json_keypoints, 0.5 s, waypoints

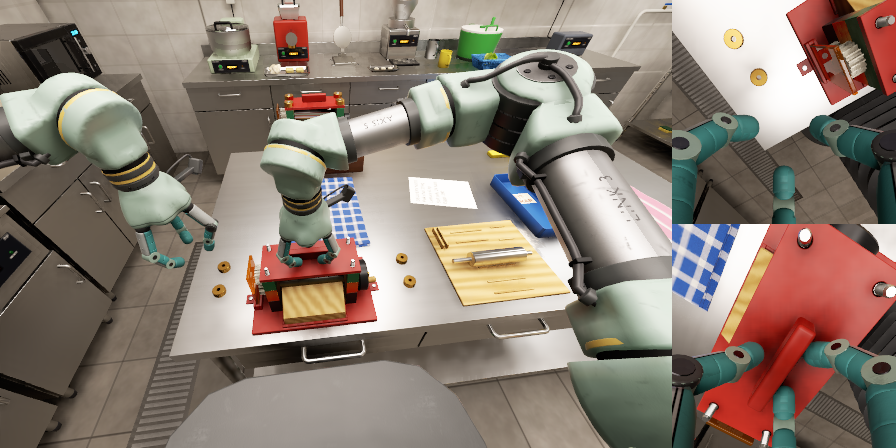R 445 3 157, 12 -1 -99, -99 0 -12, 36, tips 0 -26 146, 22 13 146, -22 13 147. L 450 214 200, -1 -11 -99, 0 -99 11, 44, tips 0 30 147, 26 -15 147, -26 -15 146. Base. Head -7 45. Camera 108 -8 571, 70 -9 -71, -12 -99 0
{"right": {"points": [430.0, 3.6, 275.7, 472.5, 2.8, 160.1, 417.4, 3.0, 153.2], "thumb": [0.0, -25.9, 146.4], "index": [22.2, 12.6, 146.3], "middle": [-22.4, 13.0, 146.5]}, "left": {"points": [450.6, 226.6, 319.7, 449.7, 182.0, 203.8, 449.9, 245.7, 197.0], "thumb": [0.0, 30.4, 146.6], "index": [26.0, -14.8, 146.5], "middle": [-25.8, -15.1, 146.3]}, "base": [0.0, 0.0, 0.000], "head": [-0.121, 0.778]}

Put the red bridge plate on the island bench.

{"right": {"points": [430.0, 3.4, 275.5, 462.3, 2.5, 158.6, 427.5, 2.6, 154.3], "thumb": [0.0, -17.6, 145.6], "index": [14.9, 8.3, 145.6], "middle": [-15.0, 8.5, 145.9]}, "left": {"points": [450.6, 226.4, 320.0, 449.7, 181.5, 204.1, 449.9, 245.6, 197.3], "thumb": [0.0, 30.5, 146.6], "index": [26.1, -14.9, 146.5], "middle": [-25.9, -15.1, 146.3]}}
